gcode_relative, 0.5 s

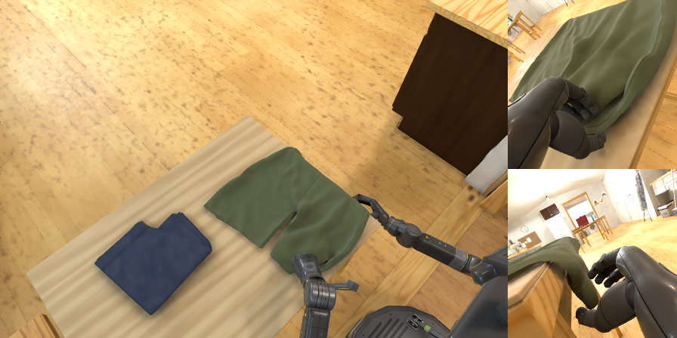R 562 -167 681, 72 65 -26, 70 -64 32, 45, tips 15 17 124, 21 77 126, 4 77 126, -12 78 121, -28 80 109. L 506 167 783, 5 -5 -100, -79 60 -7, 26, tips 15 -26 124, 21 -67 126, 4 -67 125, -13 -68 121, -28 -70 109. Base. Camera 370 532 1965, 39 -37 -85, -69 -72 -1

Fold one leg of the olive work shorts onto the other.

T1 G91 G1 X-0.4 Y0.2 Z13.4 A0.0 B0.0 C0.0 S45.6
T2 G91 G1 X0.6 Y-0.9 Z-7.9 A0.4 B-0.1 C0.0 S26.1
